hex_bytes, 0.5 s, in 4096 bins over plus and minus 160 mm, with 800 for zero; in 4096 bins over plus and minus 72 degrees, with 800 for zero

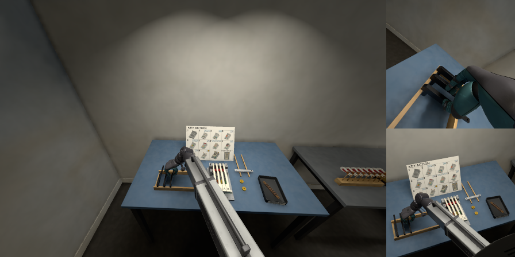R -151 775 575, 1 100 0, -100 1 4, 19, tips 15 31 121, 24 65 123, 7 64 122, -9 31 78, -18 32 70. Base. Camera 872, 0 56 83, 100 0 0

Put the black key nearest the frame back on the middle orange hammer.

80080D8A5800800800CB7800800800800800800800800800800800800800800800800800800
